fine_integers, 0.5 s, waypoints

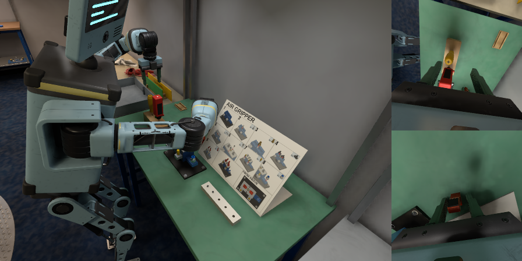R 547 -4 870, 0 0 -100, 99 -11 0, 44. L 346 259 1116, 0 0 -100, 98 21 0, 69. Base. Camera 165 -822 1578, 31 75 -58, 93 -36 3
54730,-377,87016,-23348,-20936,13,4365,34642,25871,111568,-19733,-24432,53,6948,0,0,0

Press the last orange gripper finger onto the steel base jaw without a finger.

54730,-377,86816,-23346,-20943,-10,365,34596,25826,111490,-19643,-24366,-11,6948,44,67,-6
